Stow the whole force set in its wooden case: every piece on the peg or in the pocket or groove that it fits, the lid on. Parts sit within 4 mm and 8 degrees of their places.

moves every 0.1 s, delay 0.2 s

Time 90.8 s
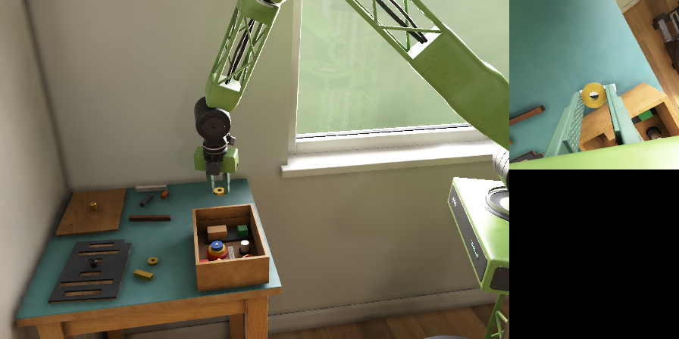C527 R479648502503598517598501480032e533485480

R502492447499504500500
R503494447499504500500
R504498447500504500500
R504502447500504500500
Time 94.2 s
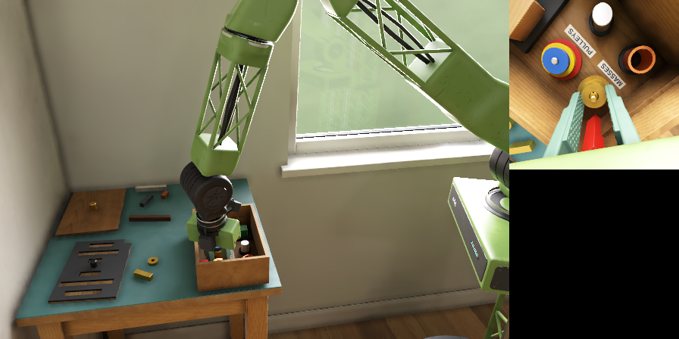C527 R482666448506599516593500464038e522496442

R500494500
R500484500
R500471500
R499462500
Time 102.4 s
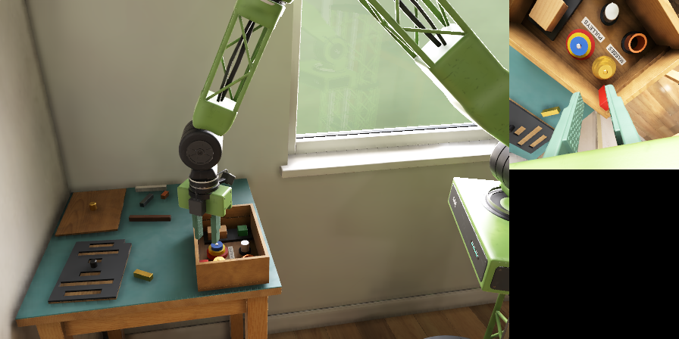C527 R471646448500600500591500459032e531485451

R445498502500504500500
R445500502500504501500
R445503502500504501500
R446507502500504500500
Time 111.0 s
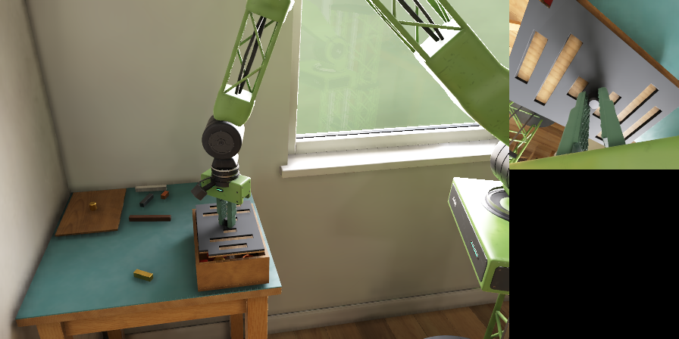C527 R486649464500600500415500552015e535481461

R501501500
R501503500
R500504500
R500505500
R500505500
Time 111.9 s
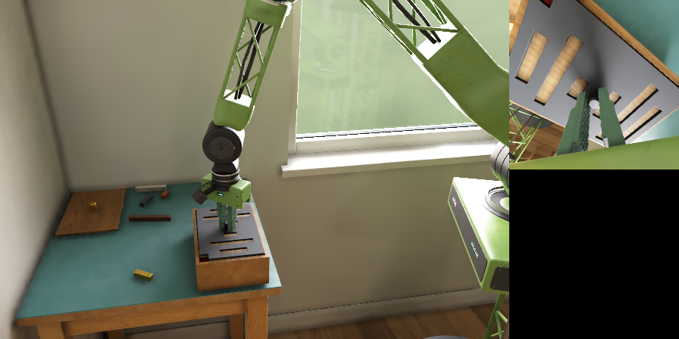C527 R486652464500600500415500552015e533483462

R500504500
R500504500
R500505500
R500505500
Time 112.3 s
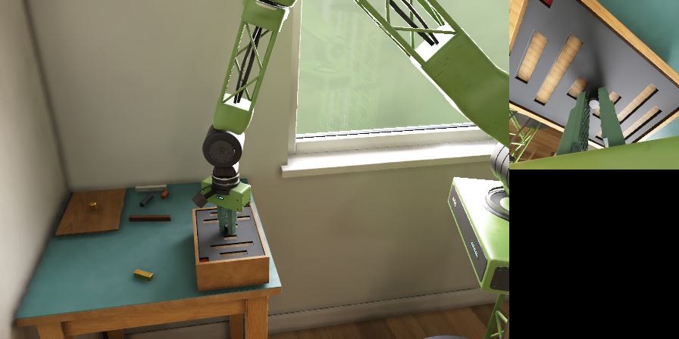C527 R486655464500600500415500552015e531485462

R500505500
R500504500
R500504500
R500505500
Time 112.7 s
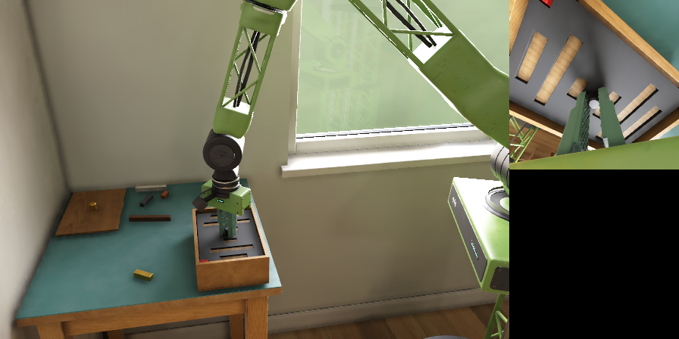C527 R486657464500600500415500552015e530486462

R500505500
R500505500
R500504500
hold
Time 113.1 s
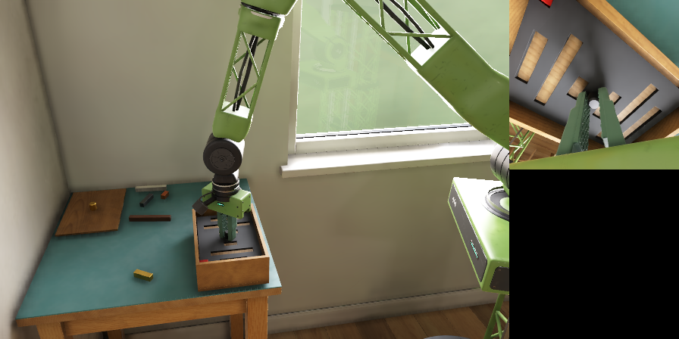C527 R486659464500600500415500552015e528488462

hold
R500500500
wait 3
R500500500500500500510
R500500500500500500507
hold
hold
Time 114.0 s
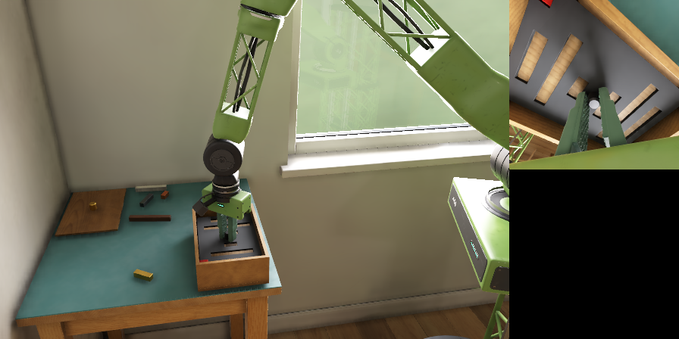C527 R486659464500600500415500552022e528488462

R500497500
R500488500
R498480502500501500500
R495477504500505500500
R488479509500510500500
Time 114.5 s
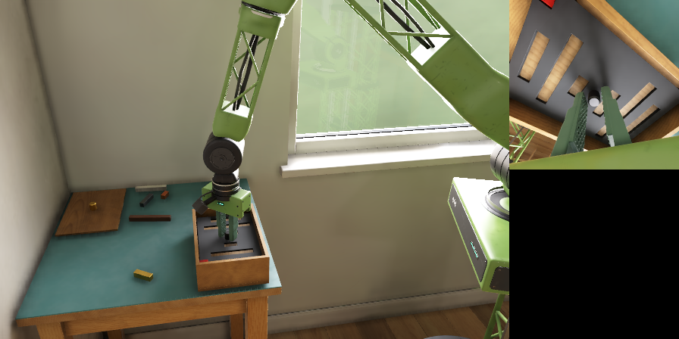C527 R486656464500600500415500552022e531485462

R478483515500514500500
R470489520500516500500
R465494523500516500500
R463497526500517500500
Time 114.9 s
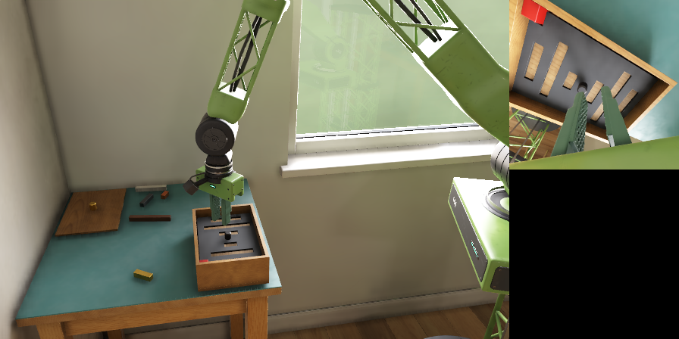C527 R479647469500600500425500566022e534483466

R460500528500517500500
R459503528500517500503
R459505528500517500500
R459507528501517501500
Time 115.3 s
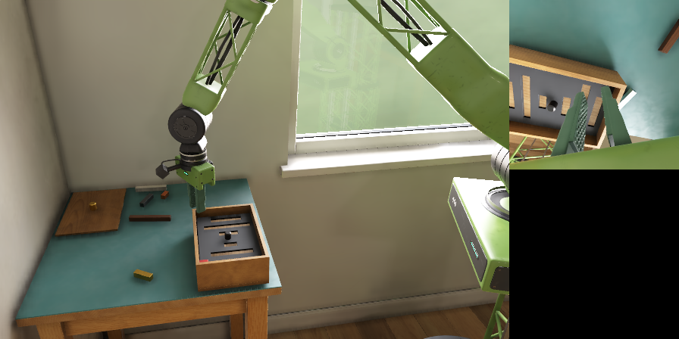C527 R462646481501600500444501583022e528490473

R460510529501518501500
R461512527500518501500
R462515526500517501500
R465517524500516500500
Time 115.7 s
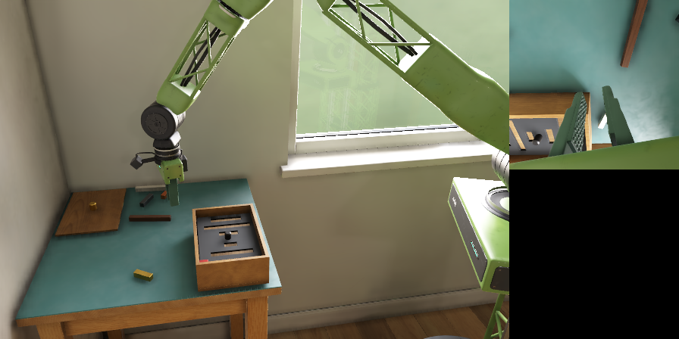C527 R444650494501600500469500595025e519502481

R470520520500515500500
R477521515501513501500
R487518510501510501500
R494513505500507501500
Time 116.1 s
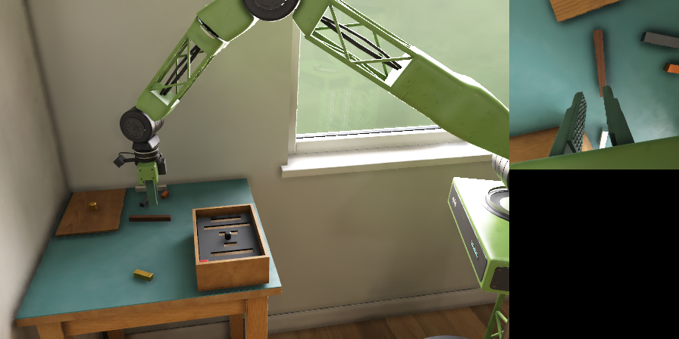C527 R430658504501600500493500600025e511517487

R498507501
hold
hold
hold
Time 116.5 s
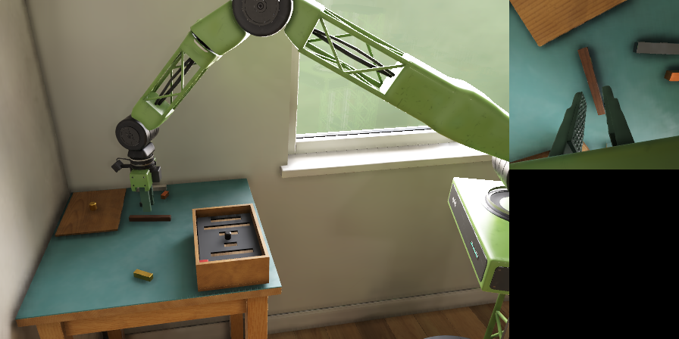C527 R427662506500600500501500600025e510520488

R500510500
R500520500
R500520500
R500513500
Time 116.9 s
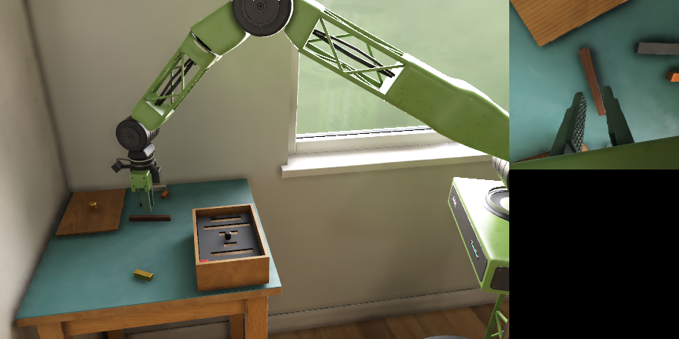C527 R427665506500600500501500600025e508523488

R500508500
R500506500
R500503500
R500501500500500500475
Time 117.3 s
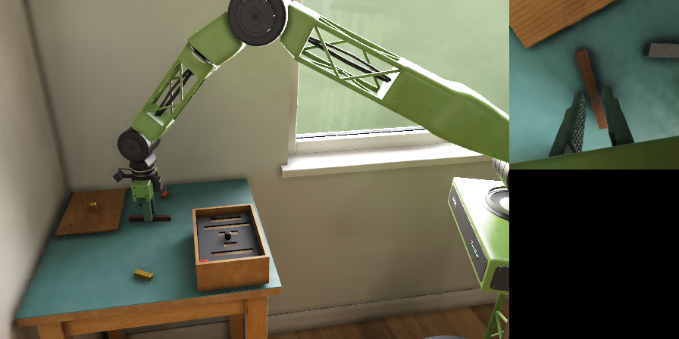C527 R427671506500600500501500600025e507525488

hold
hold
hold
hold
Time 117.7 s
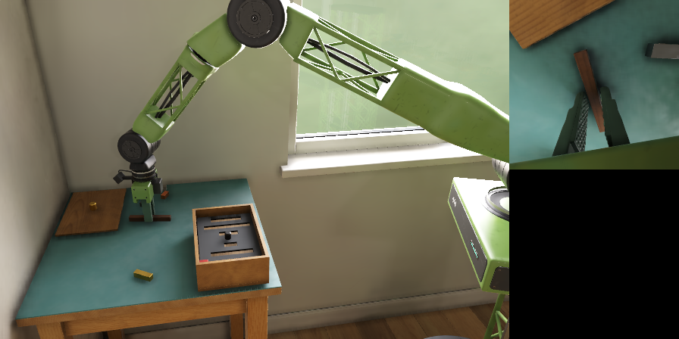C527 R427671506500600500501500600013e507526488

hold
hold
hold
R504490499500499500500
R509479496
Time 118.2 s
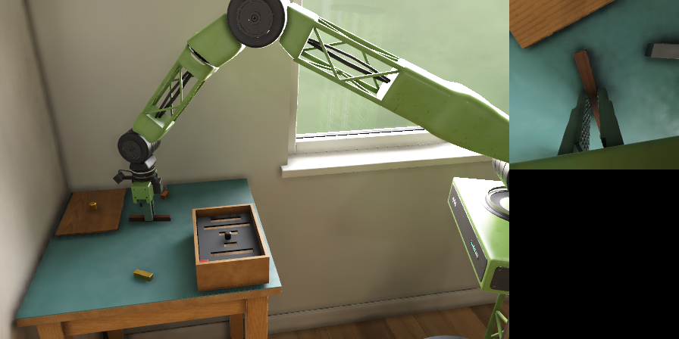C527 R427671506500600500501500600013e507526488

R518469491500498500500
R526466487500497500500
R533465485500497500500
R538468483500498499500
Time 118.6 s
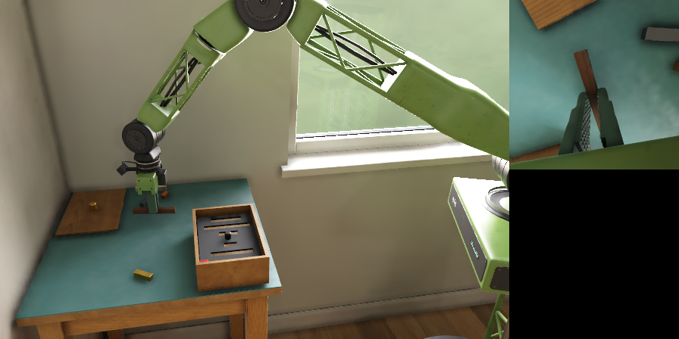C527 R435660502499600500498500600013e514513486

R540472481500498499500
R542474480500497499500
R543477479500497499500
R545482479500497499500
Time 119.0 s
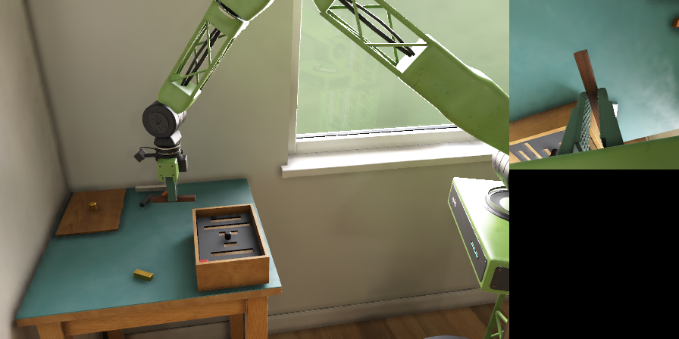C527 R452646494499600500494500600013e525494480

R546488479500496499500
R545495479499496499500
R540505480499497499500
R534515484500498500500
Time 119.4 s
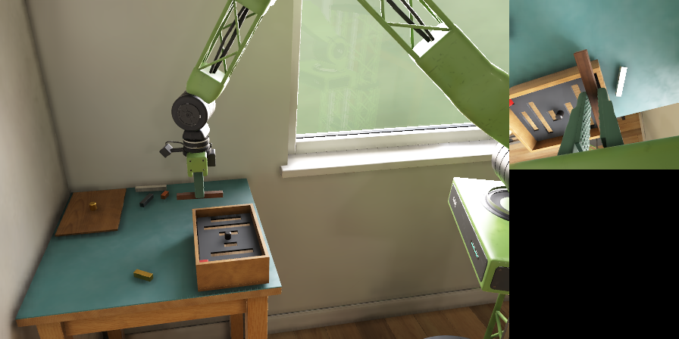C527 R472641484500600500489500599013e536481474

R525525488500498500500
R517530492500498499500
R509528496
R504522498500499500500
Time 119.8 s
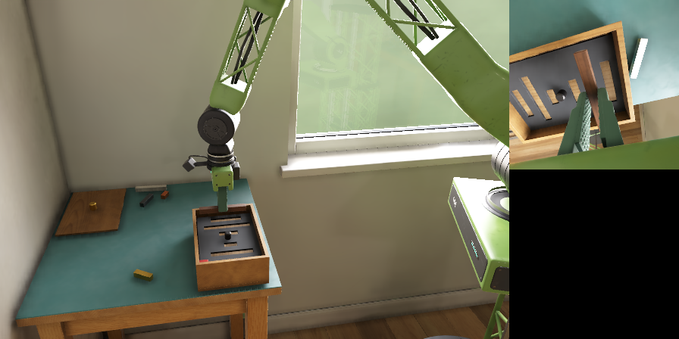C527 R484651479500600500485500599013e534483472

R502511499
R500504500
hold
hold
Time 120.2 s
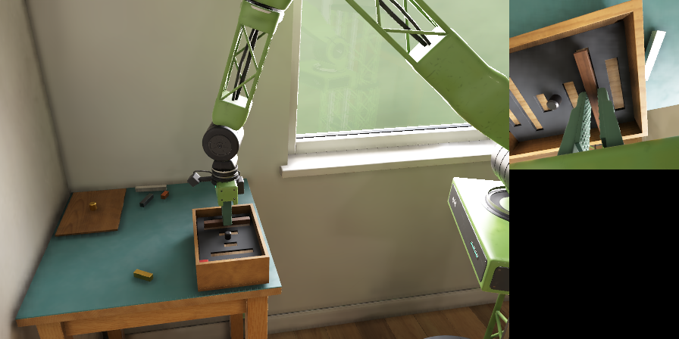C527 R485657478500600500485500599013e530487472

hold
R500501500
R501503500500501500500
R501504500
R500504500
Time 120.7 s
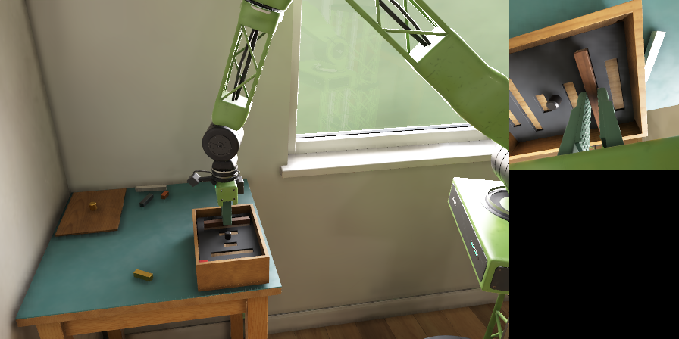C527 R485657478500600500485500599013e530488472

R499504500
R500504500
hold
hold
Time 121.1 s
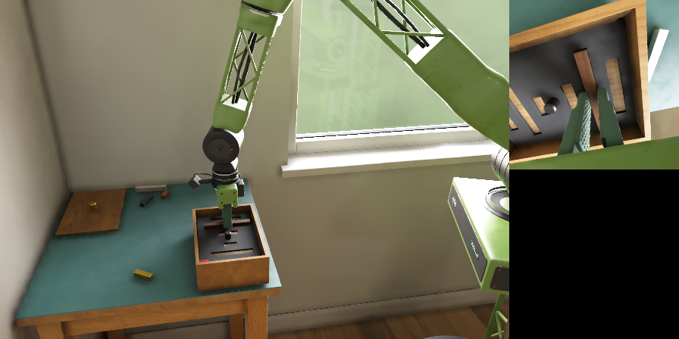C527 R485659478500600500485500599013e529489472

hold
R500501500500500500510
R500501500500500500506
hold
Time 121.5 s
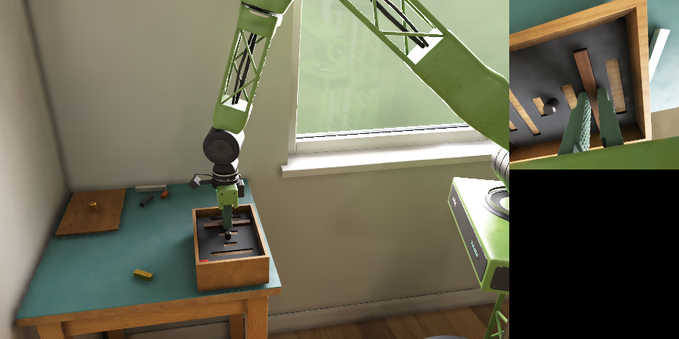C527 R485659478500600500485500599015e529489472

hold
R498494501
R496483503
R491476510
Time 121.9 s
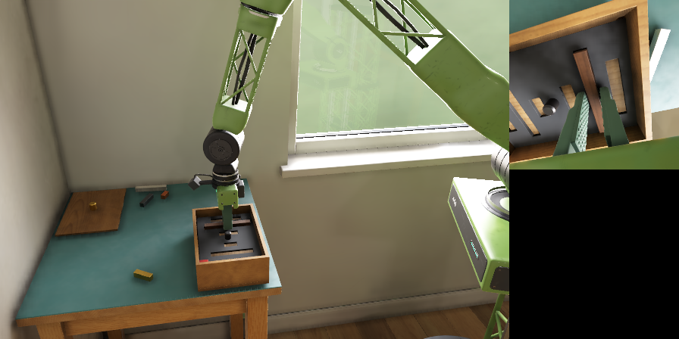C527 R485659478500600500485500599019e529488472

R483475520
R475479529
R469483536500501500500
R465490539500503500500
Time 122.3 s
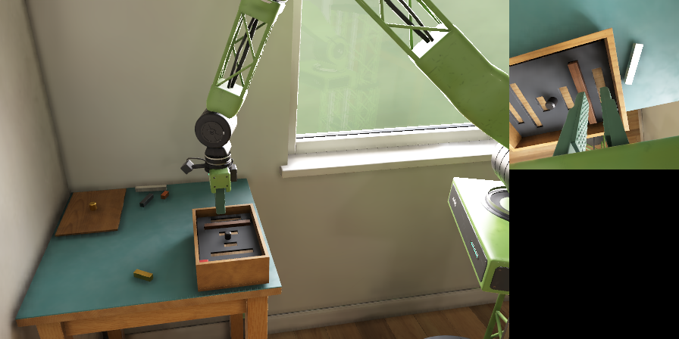C527 R478648487500600500485500599019e534484477

R464496541500505500500
R464500541500507500521
R464503541500508500500
R464506541500509501500
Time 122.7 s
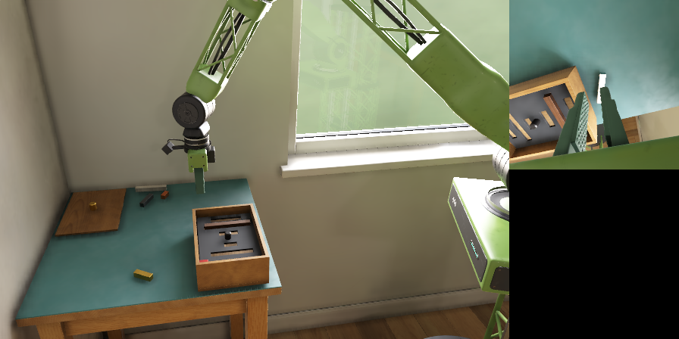C527 R462645505501600500493500600023e530490487

R464508540501510501500
R465512540501510500500
R464515539500511500500
R467518537500511501500
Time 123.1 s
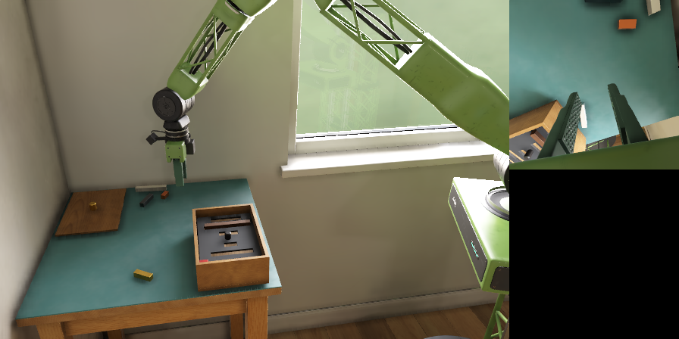C527 R447649523501600500507500600040e523503498

R470522533501511501500
R477523526501510501500
R486522515500508501500
R494515506
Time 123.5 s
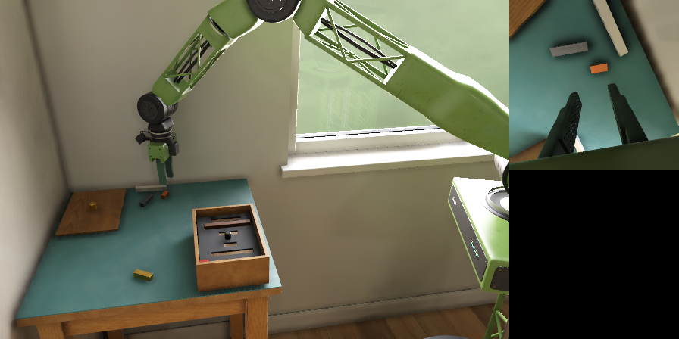C527 R434658538501600500524500597040e516519507

R498507502
R500502500501501500500
hold
R500500499500500500500
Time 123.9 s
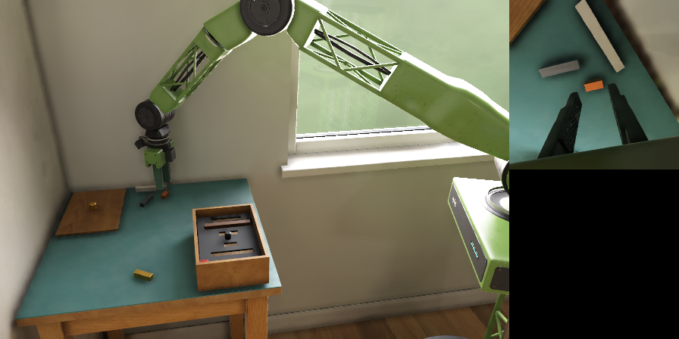C527 R432662540500600500528500596040e514523509

R500505500
R500515500
R500520500
R500516500
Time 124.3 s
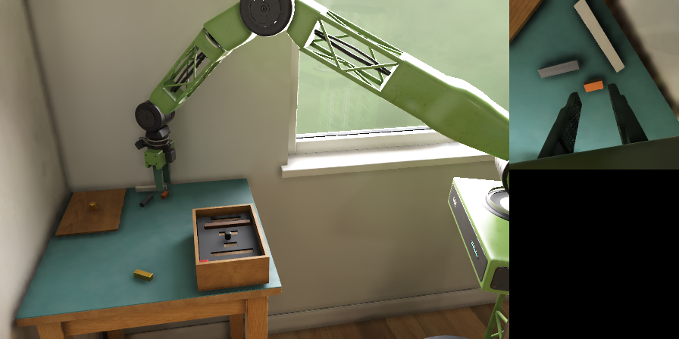C527 R432665539500600500528500596040e513525509

R500510500
R500508500
R500504500
hold
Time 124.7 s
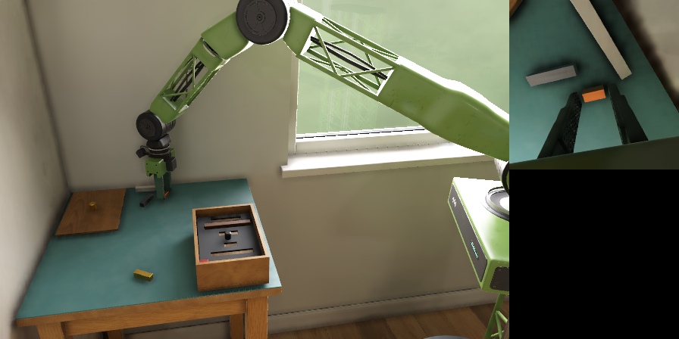C527 R432670539500600500528500596040e512528510

R500500500500500500479
hold
hold
hold
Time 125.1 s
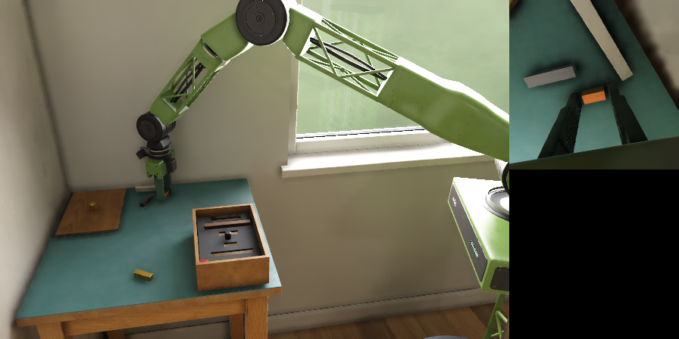C527 R432671539500600500528500596030e512529510

hold
hold
hold
hold
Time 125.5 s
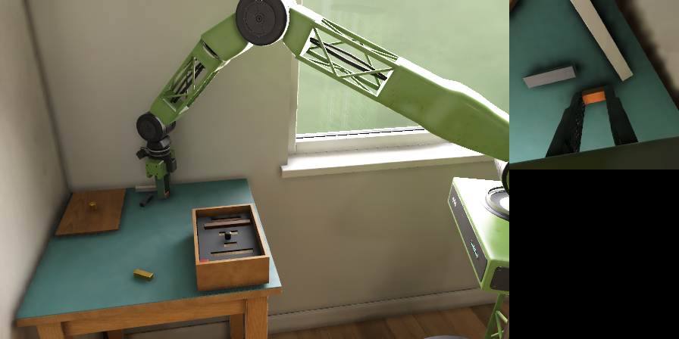C527 R432671539500600500528500596029e512529510

R503491495500504500500
R507481489500509500500
R515474479500512500500
R522473469500514500500
R526473463500515500500
